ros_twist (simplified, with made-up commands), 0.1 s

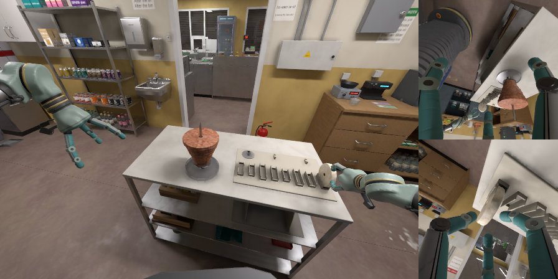R 538 -597 131, 72 -28 -63, 33 94 -5, 47, tips 0 -31 147, 28 15 146, -27 16 147. L 545 350 332, -1 -37 -93, 76 60 -25, 142, tips 0 82 147, 71 -41 147, -71 -41 147. Base. Camera 114 -5 649, 82 -4 -57, -5 -100 0

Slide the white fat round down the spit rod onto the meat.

right_twist: {linear: {x: 0.030, y: 0.001, z: -0.039}, angular: {x: 0.01, y: 0.05, z: 0.00}}
right_gripper: {position: 0.047}
right_thumb: {thumb_x: 0.000, thumb_y: 0.000, thumb_z: 0.000}
right_index: {index_x: 0.000, index_y: 0.000, index_z: 0.000}
right_middle: {middle_x: 0.000, middle_y: 0.000, middle_z: 0.000}
left_twist: {linear: {x: 0.000, y: 0.000, z: 0.000}, angular: {x: 0.00, y: 0.00, z: 0.00}}
left_gripper: {position: 0.142}
left_thumb: {thumb_x: 0.000, thumb_y: 0.000, thumb_z: 0.000}
left_index: {index_x: 0.000, index_y: 0.000, index_z: 0.000}
left_middle: {middle_x: 0.000, middle_y: 0.000, middle_z: 0.000}
cmd_vel: {linear: {x: 0.000, y: 0.000}, angular: {z: 0.00}}
